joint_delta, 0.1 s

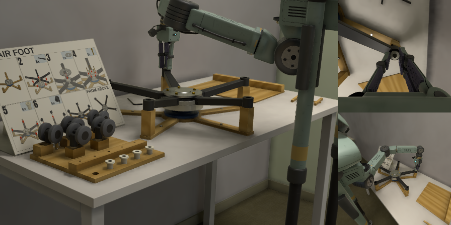R joints -31 106 91 80 74 90 -125, 808 -102 136, 3 -2 -100, 97 -24 3, 22. Torso joints 601. Base. Camera -558 1474 513, 63 -73 -26, -75 -66 3

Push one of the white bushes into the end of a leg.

R501496504500500498501478 B500500500
